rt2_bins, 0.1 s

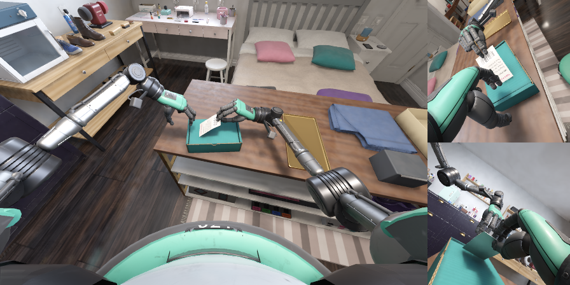R 509 -24 960, 2 88 -47, 1 47 88, 0, tips 15 41 124, 23 52 124, 7 52 125, -11 43 56, -22 42 51. L 502 133 950, 0 -1 -100, -6 100 -1, 60, tips 15 -9 124, 24 -84 125, 6 -85 125, -10 -40 66, -21 -39 60. Base. Head 0 52. Camera 95 2 1373, 58 0 -81, 0 -100 0

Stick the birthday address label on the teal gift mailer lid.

0 128 124 122 128 128 128 255 128 128 128 128 128 128 128 128 128 128 128 128 128 128 128 128 114 122 128 128 128 94 128 128 128 128 128 128 128 128 128 128 128 128 128 128 128 128 128 128 128 128
